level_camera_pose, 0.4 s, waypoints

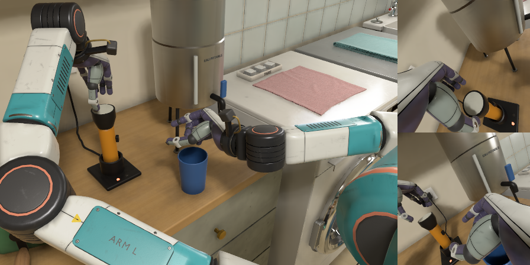R -53 412 656, -93 36 12, 8 -11 99, 26, tips 15 17 122, 15 78 123, 7 37 87, -8 31 78, -18 32 70. L -221 362 726, 0 100 -1, -7 -1 -100, 66, tips 15 -6 122, 21 -88 123, 4 -88 123, -12 -88 120, -27 -89 104. Camera 581, 0 53 85, 100 0 0
R487603414407536512508489599026t500500500i500500500m500500500r500500500l500500500 L445591431500600499493499400066t500500500i500500500m500500500r500500500l500500500

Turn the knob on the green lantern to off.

Rr500500499l501500500 L445589431500600499493499400067i500499500m500501500
